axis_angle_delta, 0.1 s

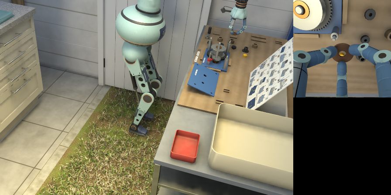R 531 -126 999, 0 1 -100, 48 88 1, 26, tips 0 -19 145, 20 10 146, -19 11 146. Base. Camera 460 -1946 1755, -18 79 -59, 96 27 8

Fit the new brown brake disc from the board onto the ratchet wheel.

position: -2.1 -5.3 2.4; rotation: -0.03 0.06 1.00 9.6; gripper: 1.1; thumb: 0.0 1.0 -0.5; index: -1.6 -0.8 -0.8; middle: 1.5 -0.8 -0.7
base: 0.0 0.0 0.0
